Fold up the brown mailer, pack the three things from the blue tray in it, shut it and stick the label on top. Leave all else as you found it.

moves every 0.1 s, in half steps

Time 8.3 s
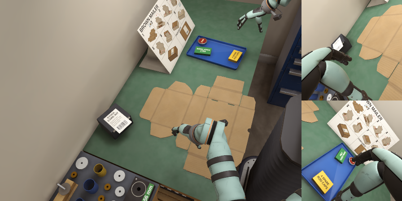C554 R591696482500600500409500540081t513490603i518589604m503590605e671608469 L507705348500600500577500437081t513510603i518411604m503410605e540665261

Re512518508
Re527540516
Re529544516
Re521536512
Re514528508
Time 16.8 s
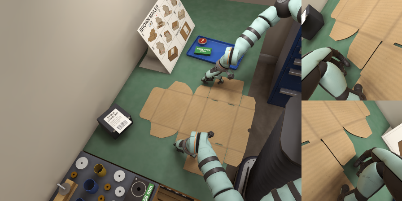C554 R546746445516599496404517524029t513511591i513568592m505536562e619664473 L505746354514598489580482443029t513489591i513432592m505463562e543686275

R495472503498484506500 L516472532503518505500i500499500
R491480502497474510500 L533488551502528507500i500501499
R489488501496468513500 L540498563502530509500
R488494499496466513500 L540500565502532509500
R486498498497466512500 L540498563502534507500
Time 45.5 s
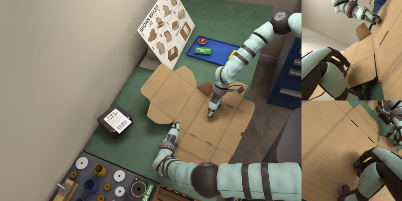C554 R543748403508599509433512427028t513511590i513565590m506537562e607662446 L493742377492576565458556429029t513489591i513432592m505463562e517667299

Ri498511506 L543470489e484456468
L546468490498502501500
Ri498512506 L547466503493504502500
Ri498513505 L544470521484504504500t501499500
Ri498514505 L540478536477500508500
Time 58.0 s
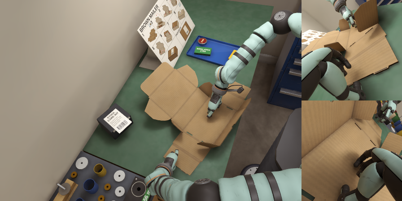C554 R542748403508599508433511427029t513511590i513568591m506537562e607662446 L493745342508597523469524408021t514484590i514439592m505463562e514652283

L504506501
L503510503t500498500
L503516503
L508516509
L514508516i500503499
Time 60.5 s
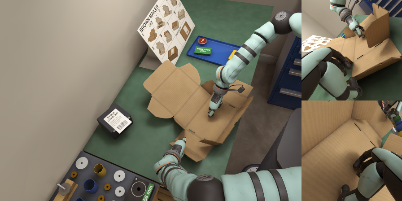C554 R543748403508599509433512427027t513511590i514563590m506537562e608662446 L501736351509596526469527409011t512476585i514441591m505463563e513644283

L527516522t507506509
Ri497525502 L530518525t508507509
Ri498524502 L526524520501502498500t508508510
L520528512t509509511
Lt510511512
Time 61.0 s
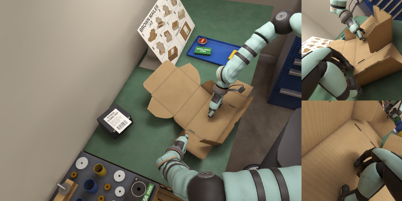C554 R544748404508599509433512427029t513511590i513567589m506537562e608663446 L504734355509596526468527409009t513473584i514441591m505463563e513643284

Lt510514512
Lt509518513
Lt505513506
Ri497519504 Lt501506502
Ri497518504 Lt498501500
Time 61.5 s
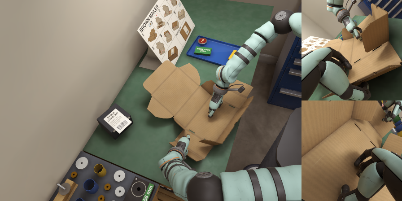C554 R544748404508599508433512427029t513511590i514569589m506537562e608663447 L506738355510596526469528409026t522490597i514441591m505463563e513646284

Lt497497499
Ri497517504 Lt496495498
Lt496493496
Ri497517504 Lt496503500i500503500
Ri497516505 Lt495510502i500505500
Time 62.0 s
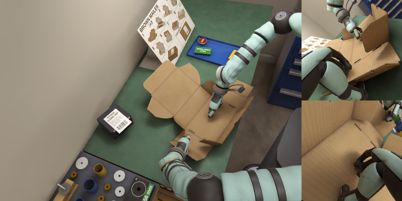C554 R544748404508599509433512427029t513511590i514568589m506537562e608663446 L506738355509596526469528409021t517486594i514441591m505463563e513646284

hold
Ri497516505 Lt497506501i500505500
Ri497516505 Li501505500
Li501505500
Ri497516505 Li501505500
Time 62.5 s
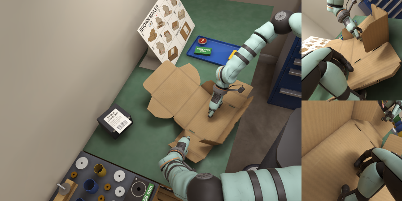C554 R543748403508599509433512427028t513511590i513567589m506537562e608662446 L506738355509596526469528409028t513496596i515449591m505463563e513646284

Li500505500
Li500505500
Ri497516505 Li500505500
Lt500499500i500503500
Lt501492498i501504497m500500499
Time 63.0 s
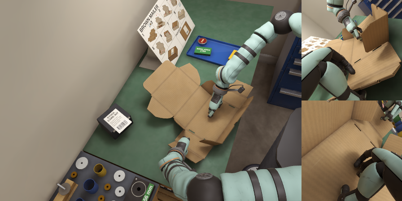C554 R543748403508599509433512427028t513511590i513566590m506537562e607662446 L506738355509596526469528409024t512496596i516456592m505463562e513646284

Lt501483496i502509493m500500497
Lt502477494i503513490
Ri497516505 Lt501481495i502511492m500500497
Lt502484492i502511494m500500497
Lt502487492i501507498
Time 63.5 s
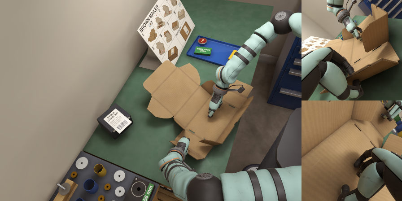C554 R543748403508599509433512427028t513511590i513566590m506537562e607662446 L506738355509596526469528409000t513478592i518467584m505463558e513646284

Lt502486492m500500497
L501492502498500501500t502485490i501507496
L506468510495500503500t503484489i502509494m500500497
L512446516493500502500
L518440524489500503500m500500498
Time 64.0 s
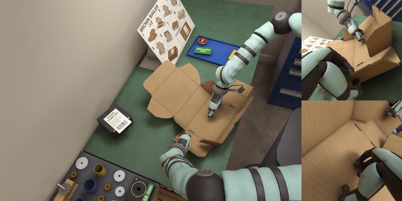C554 R543748403508599509433512427028t513511590i513566590m506537562e607662446 L507732356508597523468524408000t513477593i518466586m505463554e513639284

L524446534484500504500m500499498
L532454542481500507500
L536460548477500508500
L540470551474500509500
L543480554473500509500i503510491
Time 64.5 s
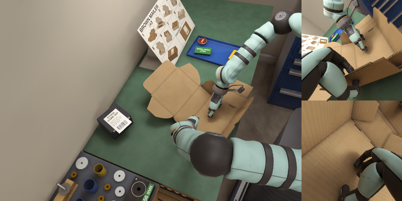C554 R543748403508599509433512427028t513511590i513566590m506537562e607662446 L514721366502600507468507406000t513477594i518466587m506462553e517621301

L544490556473500509500
Ri497517504 L539498553474500509500
L522500531484500504500
L507500510496500501500
L499498502
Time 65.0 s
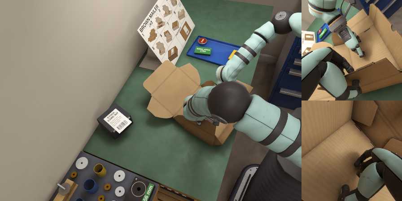C554 R544748403508599508433511427029t513511590i513568590m506537562e607662446 L523720376495599486468485407000t512477594i518466586m506462552e528613323

hold
Ri497515505
hold
Ri497515505 Lt504487493i502508494
Lt501496498i501502498
L499496502t500501500i500499500
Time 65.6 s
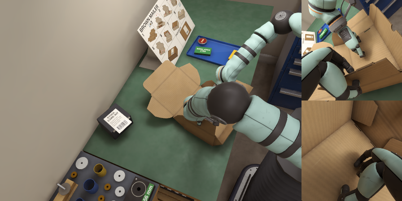C554 R543748403508599508433512427029t513511590i513567590m506537562e608662446 L523719376495599486468485407001t512477594i518466587m506462553e528612323

L499494502t500501499
Ri497515505 L498492501505500497500t500502499i499498501
L490486497514500494500t501502499i500497502m500500499
L481480493524500490500t501503498i499492503m500500501
L475478485530500488500t501506496i499484503m500501505
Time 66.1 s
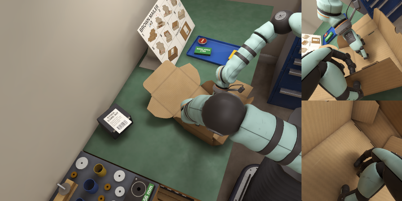C554 R543748403508599508433511427029t513511590i513567590m506537562e607662446 L522717376499600496467496406007t512482594i518462588m506462553e523614314

Ri497514505 L471478479535500487500t501511497i498479503
L467482470533500486500t500514501i497477502m500500505
L463486461533500486500t500509503i497483501m500500505
L457492453533500486500t500503503i497490500
L452500443532500488500m500501503
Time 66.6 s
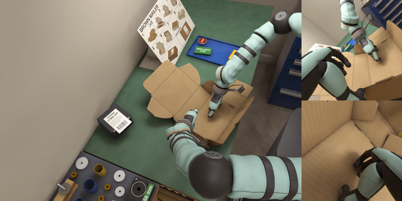C554 R543748403508599508433512427028t513511590i513566590m506537562e607662446 L514712369509596525468526409034t513496594i514435592m506463560e515627286

L447512431532500490500t500498499
L445524424529500492500t500497498
L451538424526502497500t500496497
Ri497515504 L457550423524504505500t500496497e505558466
L464556423520504510500t500497498
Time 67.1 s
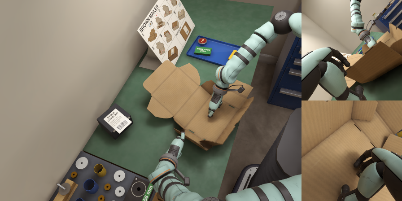C554 R543748403508599509433512427028t513511590i513566590m506537562e607662446 L499720348514584552468553422030t513491592i513433591m506464562e516644269

Ri497516504 L470552431516504511500t500498499
L484530460509502507500
L497510489
L499500502500500500500
hold
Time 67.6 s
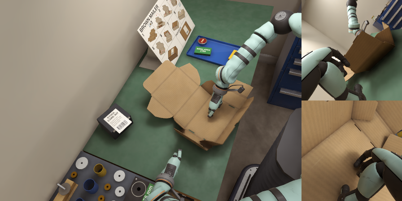C554 R543748403508599509433512427028t513511590i513566590m506537562e607662446 L495727338511581558464558427028t513489591i513433591m506464562e517652266

hold
hold
hold
Lt500500501i500499502m500500501
Lt501504507i500494508m499499511
Lt502511512i502486513m498490529
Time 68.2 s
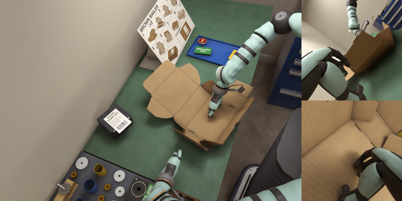C554 R543748403508599509433512427028t513511590i513567590m506537562e607663446 L496727338511581558464558427033t514491595i513428597m505464569e517652267

Lt501517511i504483510m498465539
Lt499517506i504487504m499453530
Lt499511501i503494500m500461513
Ri497516504 Lt499505500i502497500m500476502
Lm500489500
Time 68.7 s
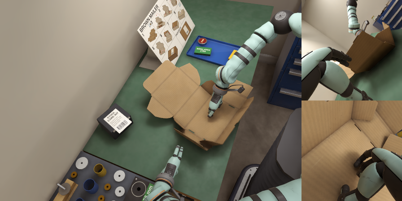C554 R543748403508599509433512427028t513511590i513567590m506537562e607663446 L496727338511581558464557427081t513510603i518411604m503414605e517652267

hold
Ri497513504 Li500502501m500500499
R502498501503500497500t501505500i500499503 L506502500498494493500t500495501i500508501m500504500
R500468500502500499500i500496502 L516506501494484484500t500493501m500505500
R502440507501504498500 L525506501491478479500i500504500m500501500
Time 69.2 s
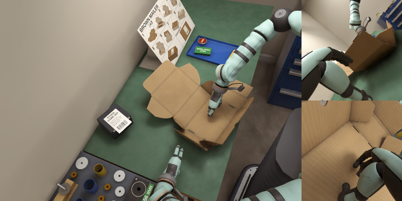C554 R543744403508599509433512427024t513515591i513565592m506537562e608660447 L497729338513581557475558422076t513505604i518418605m503415605e517651265

R511422520500508500500t500503500i500498499 L530506498492476477500t500490501i500503501m500503500
R521420535500510500500t499499500i500498499 L532506497492476477500t499499500i500500501m500503500
R528424549500514500500t500502499i501494498m500500499 L532506499492476477500i500501500
R518440561495512505500t500499500i500498500m500500501 L529508500491476479500i500499499
R499462570485508515500t500502500i500497500m499500500 L529508502491476479500
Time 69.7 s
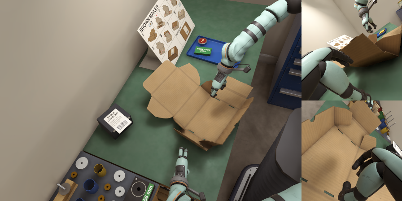C554 R547726414507600506426510434019t513516590i514560591m506537562e618647456 L504731338517582554503554416071t512502605i518419606m503418605e519650259

R485478575479504523500i500502501m500500501 L527510501492476477500i500499500
R479488575478502527500t501501500 L527508501492476477500
R483504562481500524500t501500500 L527508499492478477500
R488520542487500517500 L527508499494476477500e505504491
R493536523493502510500 L527508499494476477500
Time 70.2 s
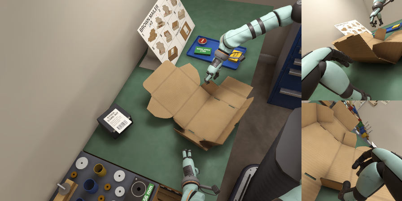C554 R541726432487598488426482436019t514517590i514562592m506537562e630661459 L512734339524581553537543418072t512503604i518418606m503418605e521651255

R498550508 L526510497492476477500
R500540500499500502500e491528489 L526510497492476477500
R502516499 L527508499492476477500
L521504500494484484500
L511500499
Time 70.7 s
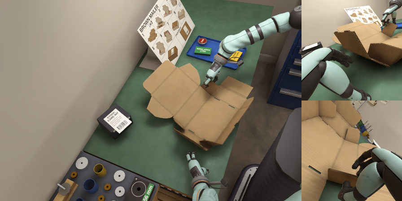C554 R540733432486598487426480436019t514517590i514562592m506537562e630667457 L518737338529580553559529424072t512503604i518418606m503418605e524654251

R502498499 L504498499500498500500
hold
L502498501500500500500
hold
hold
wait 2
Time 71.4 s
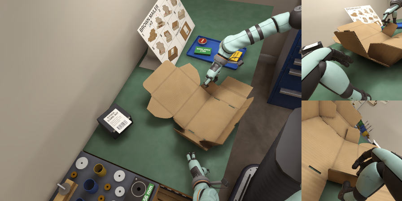C554 R540733432486598487426481436019t514517590i514562592m506537562e630667457 L519737338529580553559529425072t512503604i518418606m503418605e524654251

R504494499 L504496499
hold
R502496499
L504498499
hold
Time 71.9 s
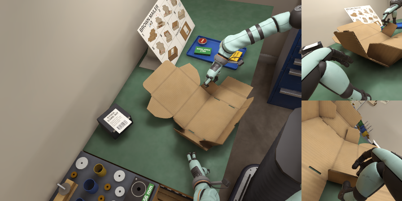C554 R541733432486598487426481436019t514517590i514562592m506537562e630667457 L519737338529580553559529425072t512503604i518418606m503418605e524654251

Rt500503500i500497500
Rt500505500i500495500 L503496503
R502498501499500502500i500495500 L506496508
Ri501495500 L508496509
R504498501498500501500i501495500 L510494509
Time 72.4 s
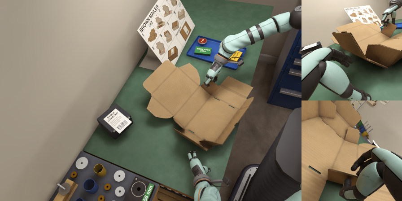C554 R540733432485598487426480436012t514522590i514556592m506537562e630668457 L520737340529580553559528425072t512503604i518418606m503418605e524655251

Rt501502500i501495500 L509492511
R502496499499500502500t501502500i501495500 L509492511
R502496499499500504500t500503500i500495500 L510492509
R502498501t500503500i500495500 L510494507
R502498501498500501500t500504500i500495500 L510494509
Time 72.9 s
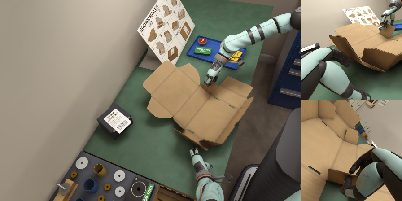C554 R541733432483597485426477436005t515525591i515549592m506537562e631669457 L522736342529580553559529425072t512503604i518418606m503418605e523655252

Rt500499500i501495500 L510492509
R502498501499500502500t500499499i500498499 L510490509
R504498499t501504498i501496497m500500499 L510490509
R514498487508502502500t501511495i502492494m500500497 L510490507
R524498476518502501500t502517492i503487491 L509490507
